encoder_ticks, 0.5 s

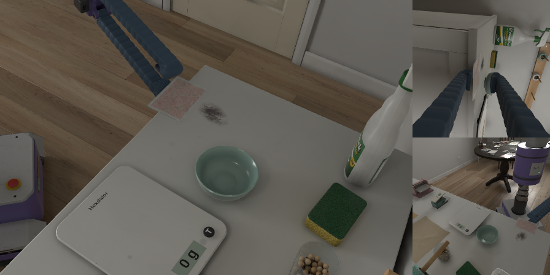R joints -4 75 124 -112 87 108, 664 -332 21, 41 -90 -17, 8 -15 99, 46. Torso joints 217. Camera 513 -1015 617, 24 63 -74, 96 -26 9
1999,2906,3454,770,3040,3272,46,217

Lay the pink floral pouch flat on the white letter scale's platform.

2003,2906,3454,763,3042,3271,9,217
